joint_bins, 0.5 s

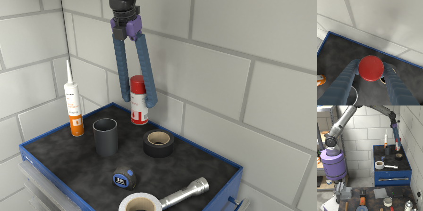R joints 37 36 86 3 43 -9, 738 -505 186, 23 -13 -96, -50 -87 -1, 66. Torso joints 286. Camera -143 -500 650, 87 -7 -49, -7 -100 2

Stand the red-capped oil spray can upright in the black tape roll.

150 128 133 137 123 99 76 128
